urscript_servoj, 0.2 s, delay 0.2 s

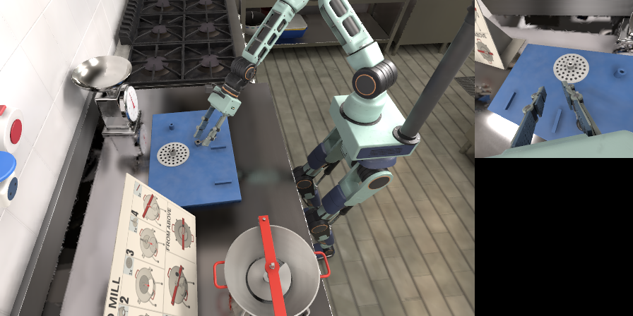R joints 56 48 56 115 124 -6 1, 616 15 97, 56 37 -74, 54 -84 -1, 41. Torso joints 400. Base. Camera 582 785 881, -8 -64 -77, -99 11 1
servoj([0.9708, 0.8440, 0.9824, 2.0129, 2.1692, -0.1101, 0.0122])
rq_move(179)
set_torso([0.400])
set_base([0.000, 0.000, 0.0000])

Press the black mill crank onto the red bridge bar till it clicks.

servoj([0.9690, 0.8529, 0.9181, 1.9617, 2.1602, -0.1099, 0.0420])
